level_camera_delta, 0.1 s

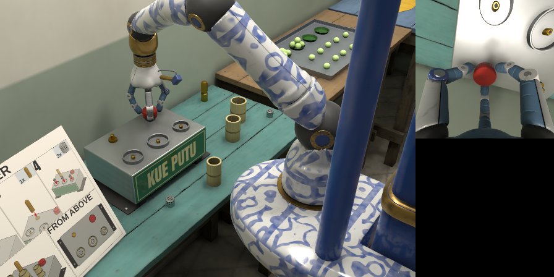R -169 694 1125, 0 100 -1, -76 -1 -65, 46, tips 0 -31 146, 27 16 146, -27 16 146. Base. Camera 1573, 0 57 82, 100 0 0

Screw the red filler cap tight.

R500500500500457500501t500500500i500500500m501500500 B500500500
